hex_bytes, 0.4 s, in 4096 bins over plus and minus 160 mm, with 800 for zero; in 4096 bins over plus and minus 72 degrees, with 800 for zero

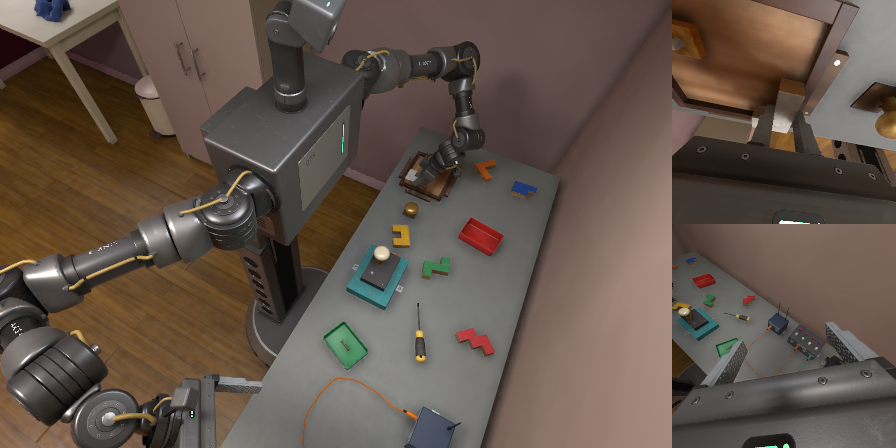R -108 666 82, 85 52 6, 26 -33 -91, 110. L 331 1129 972, -35 92 19, -48 0 -87, 26. Base. Camera 1173, 1 83 56, 100 -2 0

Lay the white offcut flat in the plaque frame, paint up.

80080080080080080000081B80685D800800800DE3800800800
